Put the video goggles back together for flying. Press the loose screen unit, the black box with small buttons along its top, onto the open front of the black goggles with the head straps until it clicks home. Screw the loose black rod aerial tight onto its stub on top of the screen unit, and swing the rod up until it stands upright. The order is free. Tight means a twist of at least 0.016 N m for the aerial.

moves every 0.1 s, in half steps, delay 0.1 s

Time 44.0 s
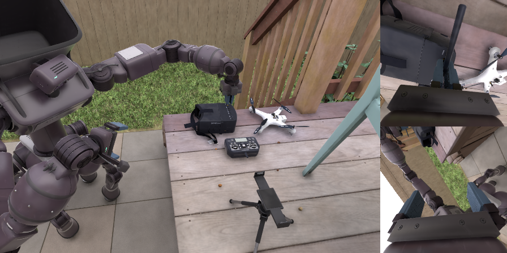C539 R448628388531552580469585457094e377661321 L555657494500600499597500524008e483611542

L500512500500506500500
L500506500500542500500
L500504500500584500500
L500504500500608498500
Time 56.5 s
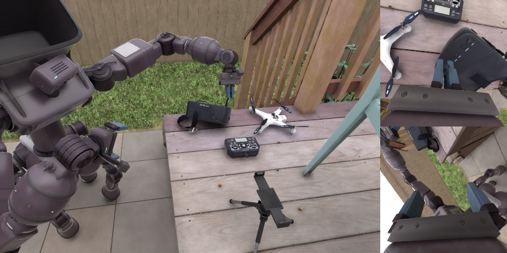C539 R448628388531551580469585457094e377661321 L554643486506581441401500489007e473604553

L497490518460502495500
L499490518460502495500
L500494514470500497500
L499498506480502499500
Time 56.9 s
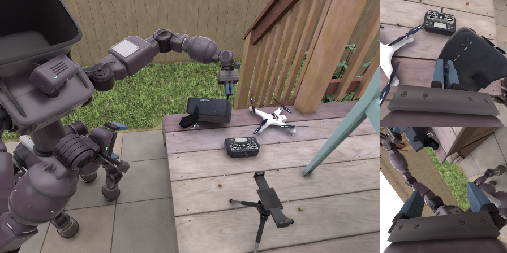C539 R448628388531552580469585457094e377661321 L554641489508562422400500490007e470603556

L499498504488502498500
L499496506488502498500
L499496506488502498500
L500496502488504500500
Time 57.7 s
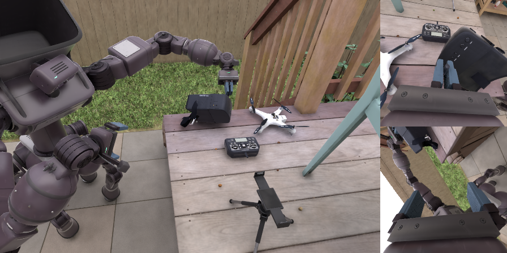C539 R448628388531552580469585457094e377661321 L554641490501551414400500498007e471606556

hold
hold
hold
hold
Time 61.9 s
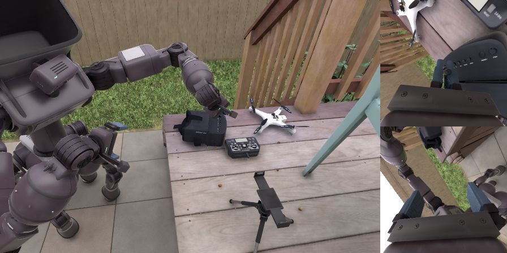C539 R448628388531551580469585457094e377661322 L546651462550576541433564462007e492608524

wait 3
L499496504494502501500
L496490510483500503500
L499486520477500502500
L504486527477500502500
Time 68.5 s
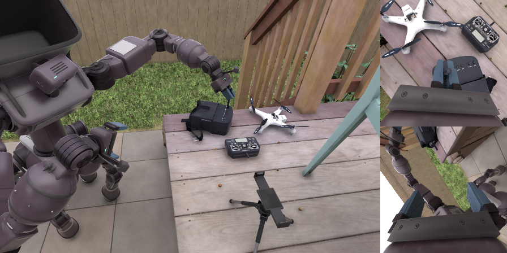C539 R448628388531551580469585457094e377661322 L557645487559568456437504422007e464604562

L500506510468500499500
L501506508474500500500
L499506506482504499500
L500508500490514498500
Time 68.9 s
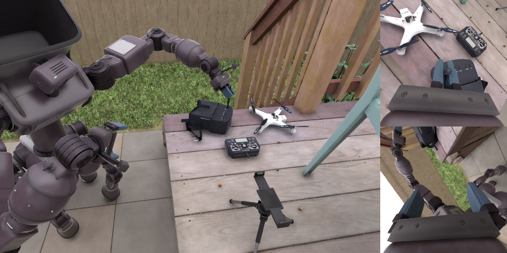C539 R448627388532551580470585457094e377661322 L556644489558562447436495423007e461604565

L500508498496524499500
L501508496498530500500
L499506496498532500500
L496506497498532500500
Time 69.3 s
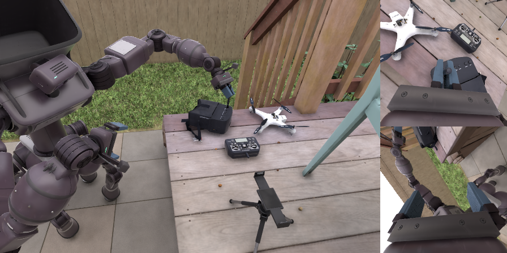C539 R448628388531551580469585457094e377661322 L556644488548562437423495436007e462606564

L498504498498526502500
hold
L500504500
hold
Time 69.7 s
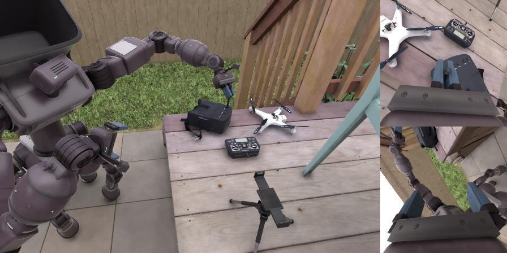C539 R448628388532552580469585457094e377661322 L556644488540562432416494445007e463607564

hold
hold
hold
hold
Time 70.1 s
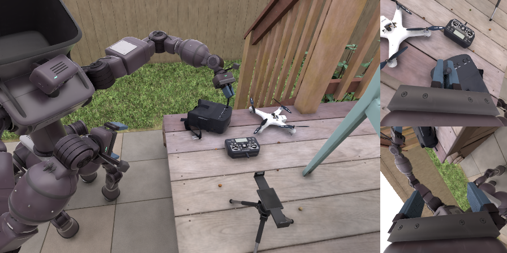C539 R448628388532552580469585457094e377661322 L556644488540562432416494445007e463607564

hold
hold
hold
hold
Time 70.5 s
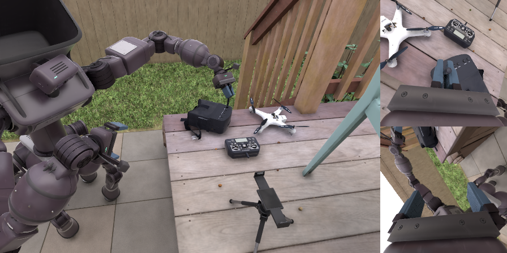C539 R448628388531551580469585457094e377661322 L556644488540562432416494445007e463607564

hold
hold
hold
hold
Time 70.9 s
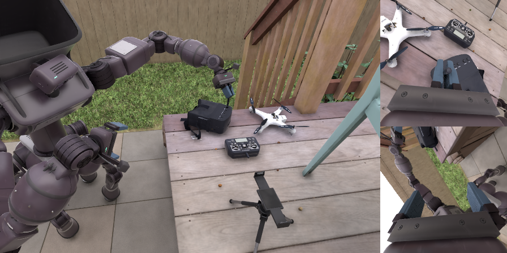C539 R448628388531551580469585457094e377661322 L556644488540562432416494445007e463607564

hold
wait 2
L500506500498500500528
hold
hold
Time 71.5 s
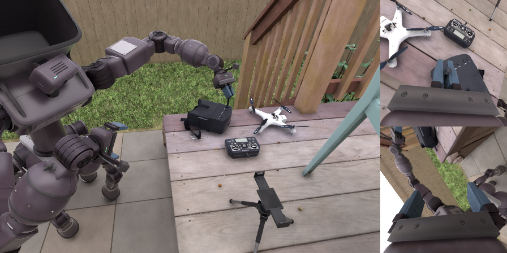C539 R448628388531551580469585457094e377661322 L556644488540561432416495445007e463607564

hold
hold
L500498500
hold
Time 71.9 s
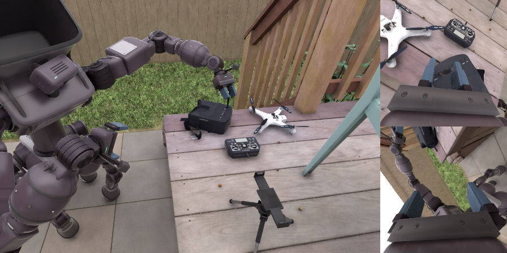C539 R448628388531551580469585457094e377661322 L556645488540561432416494446035e463607564

hold
L494490511
L481472531
L465462541502494502511
L453466527505480507500
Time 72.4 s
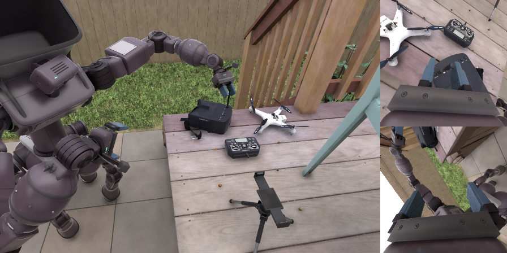C539 R448628388531552580469585457094e377661322 L553641492540561432417494445035e458607567

L451482500508468511500
L455498478508462515500
L459508467507460517500
L460512461507456517500
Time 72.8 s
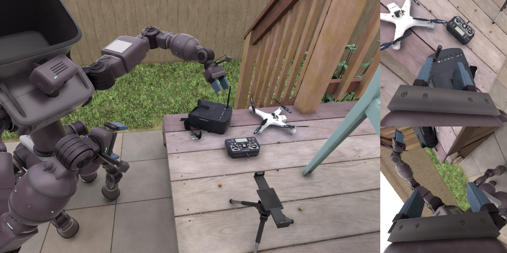C539 R448628388531551580469585457094e377661322 L544638491549568445431491428046e453601570

L458512459509456518500e514486486
L456512458509454518500
L451516451509450520500
L445520442509444520500
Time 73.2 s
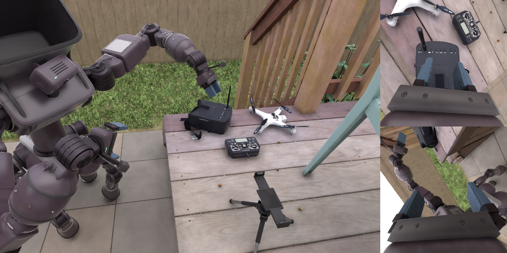C539 R448628388531552580469585457094e377661322 L535641483554577466458489410046e457599566

L440528433511444520500
L441538427511446520500
L442544424509450518500
L442546422508456515500
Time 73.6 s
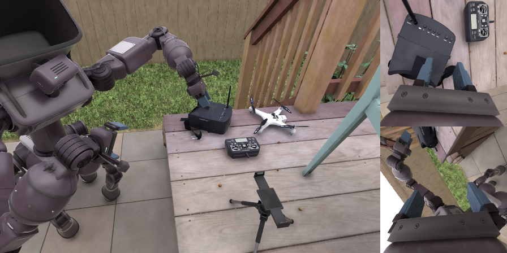C539 R448628388531552580469585457094e377661322 L523647470551585492496493400046e473603553

L446550424508460515500
L449556427508462515500e572534404
L462564447506472511500
L480568472503486505500
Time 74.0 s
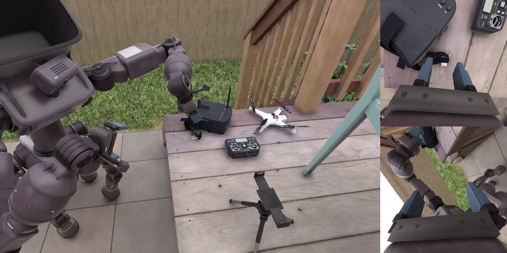C539 R448628388531551580469585457094e377662322 L512659453542590510525499403046e487610535

L493554495
hold
hold
hold
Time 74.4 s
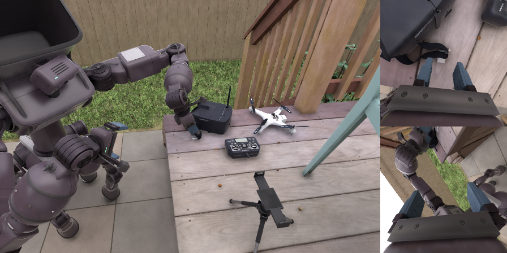C539 R448628388532552580469585457094e377661321 L511666452541591511527500404046e488613533

hold
L500502500
hold
hold
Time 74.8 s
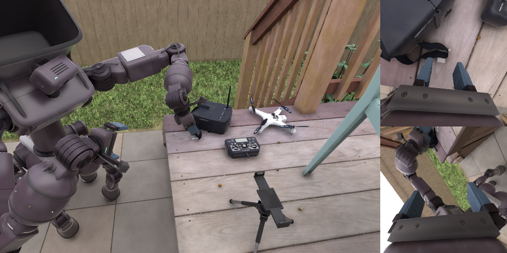C539 R448628388531551580469585457094e377662321 L511666453541591511527500404046e488613533

hold
hold
L505526505500498500500
L511550508
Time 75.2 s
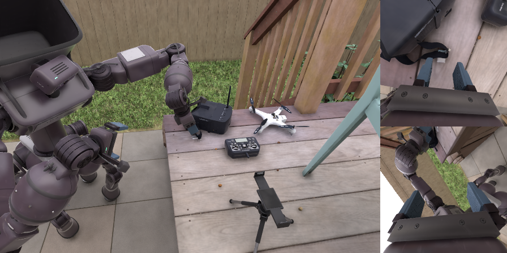C539 R448628388531551580469585457094e377661322 L511666453541591511527500404046e488613533

L513560508
L511550506
L508536503
L506528503
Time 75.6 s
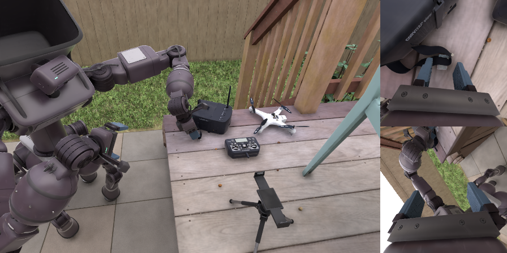C539 R448628388531551580469585457094e377661321 L513677454541591512528500404046e489616533

L504516501
L500508500
hold
L500500500500500502497
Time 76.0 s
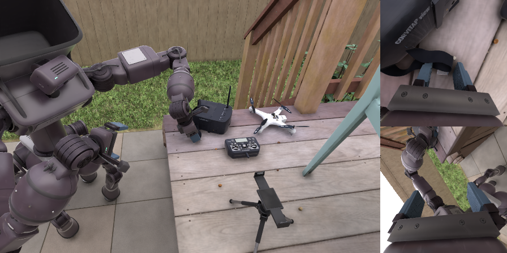C539 R448628388531552580469585457094e377661321 L514680454541591512528500404046e489617533

hold
hold
L500500500500500500496
L500500500500500500497
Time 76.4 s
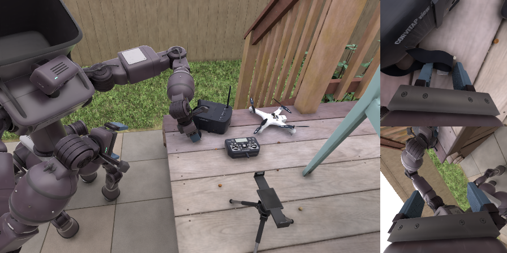C539 R448628388531551580469585457094e377662321 L514680454540591511528500404040e489617533

hold
L500500500500500498497
hold
L500500500500500500497
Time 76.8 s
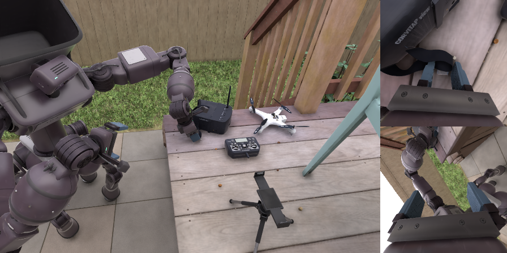C539 R448628388531551580469585457094e377662321 L514680454541591512528500404037e489617533

hold
L500500500500500500497
hold
L500500500500500500497
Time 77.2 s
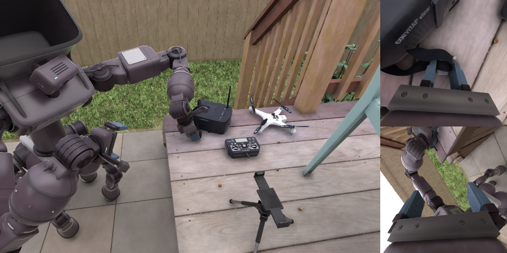C539 R448628388531551580469585457094e377662321 L514680454540591512528500404028e489617533

hold
L500500500500500500497
hold
L500500500500500500497
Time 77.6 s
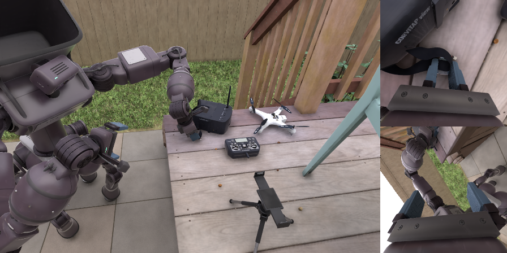C539 R448628388531551580469585457094e377662321 L514680454540591512528500404025e489617533

hold
L502496498500498500500
L509490495
L522486491500494500500
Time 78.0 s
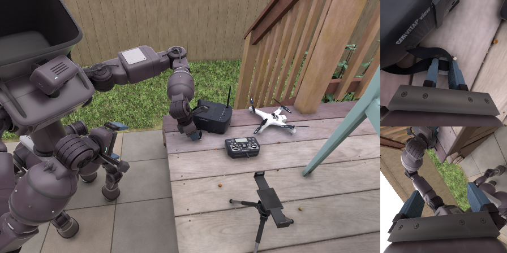C539 R448628388531551580469585457094e377662321 L515679454540591512529500404024e489617532

L535492485500492500500
L545498483500490500500
L548502481500488500500e513504470
L548500481500488500500
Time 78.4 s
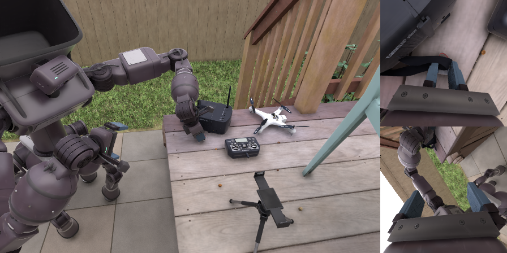C539 R448628388531552580469585457094e377661321 L523678451539591515535500406024e491618528

L546500481500488500500
L537506486500492500500
L520512491
L507510497500498500522
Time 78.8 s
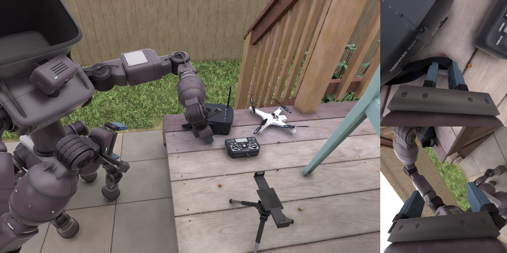C539 R448628388531552580469585457094e377661322 L530679448538591517541500409024e493620523

L500508500
L500508500500500500500
hold
hold
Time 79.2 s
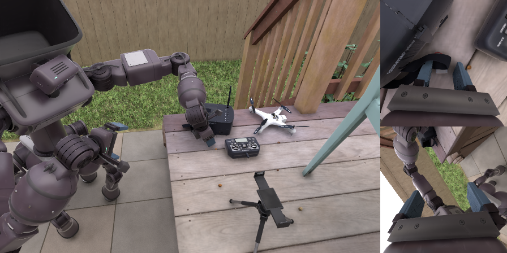C539 R448628388531552580469585457094e377661322 L530680448538591517541500409046e493620523

hold
L494484497
L485454493
L472432497496496499497
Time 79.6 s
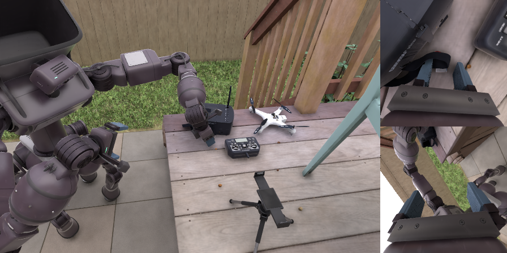C539 R448628388531551580469585457094e377661322 L529676447538591517541500409046e493619523

L462430510490492498500
L467450519490490500500
L482476511494494501500
L495496503498498502497
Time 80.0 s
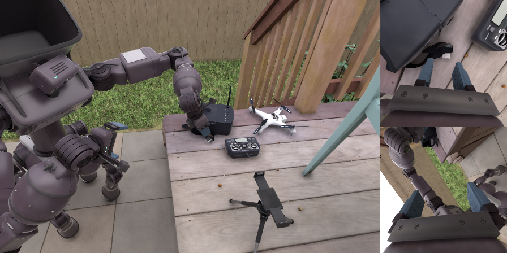C539 R448628388531551580469585457094e377661322 L523666449538592514546494411040e491615528

L500502500
L500500500500500500497
hold
L500500498500500500497
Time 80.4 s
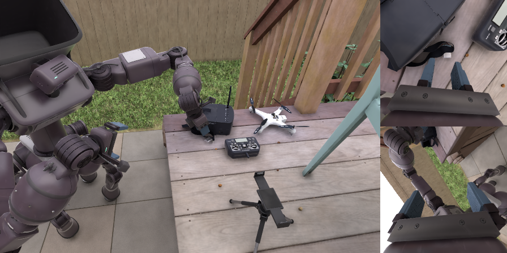C539 R448628388531551580469585457094e377661322 L523666449537592514546494411034e491615528

hold
L500500500500500500497
hold
L500500500500500500497
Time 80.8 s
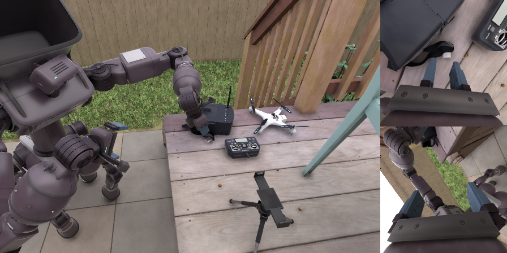C539 R448628388531552580469585457094e377661322 L523666449537592514546494411028e491615528

L500500500
L500500500500500500497
L500498500
L500498500500500500497
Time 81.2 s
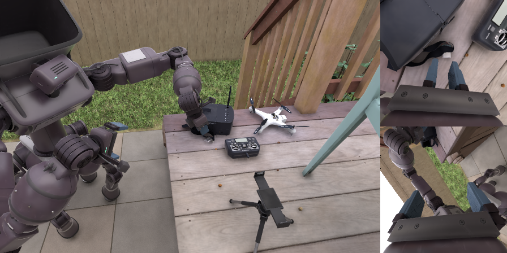C539 R448628388531552580469585457094e377661322 L523666449537592514546494411025e491615528

hold
L500500500500500500497
hold
L500500500500500500497
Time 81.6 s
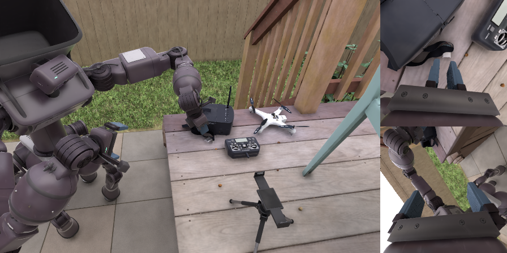C539 R448628388531551580469585457094e377661322 L523665449537592513546494411019e491615528

hold
L500500500500500500497
hold
L500500500500500500497
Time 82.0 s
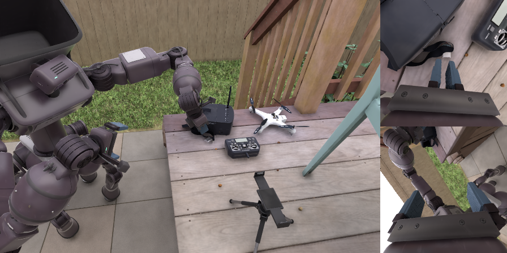C539 R448628388531551580469585457094e377661322 L523665449537592513546494411010e491615528

hold
L500500500500500500497
hold
L502494502500496502495
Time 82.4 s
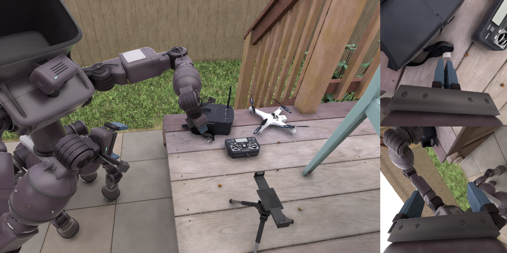C539 R448628388531551580469585457094e377661322 L523665449537592513546494411005e491615528

L508464513493478507500
L516432525486456512500
L526424537481444515500e486468522
L534440540481442519500
